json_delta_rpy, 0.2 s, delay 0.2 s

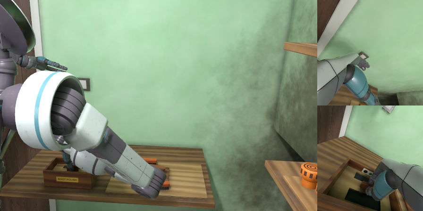R 498 10 84, 10 1 -100, 100 -1 10, 0, tips 21 45 152, 24 72 154, 9 56 79. L 708 157 558, 15 -97 -20, -92 -21 34, 119, tips 21 14 152, 30 -130 154, 6 -130 154. Camera -679 -621 811, 94 15 -29, 17 -98 3

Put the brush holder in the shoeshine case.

{"right": {"position": {"x": 0.2, "y": -0.2, "z": 0.3}, "thumb": {"thumb_x": -3.1, "thumb_y": -15.6, "thumb_z": 4.9}, "index": {"index_x": -2.5, "index_y": 15.4, "index_z": 4.9}}, "left": {"position": {"x": 0.0, "y": 0.1, "z": 0.0}}}
